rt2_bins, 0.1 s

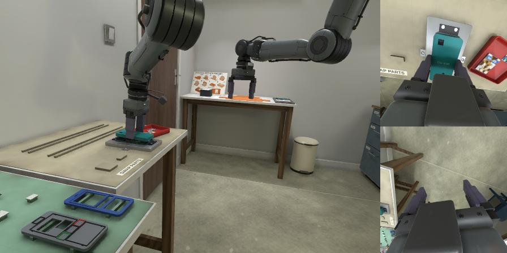R 462 -120 165, 0 0 -100, 0 -100 0, 94. L 312 359 46, 5 9 -99, 86 -51 0, 58. Base. Camera -489 376 268, 94 -26 -24, -25 -97 4

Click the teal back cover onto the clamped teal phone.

0 128 128 128 128 128 128 0 128 129 127 128 128 128 124 128 128 128
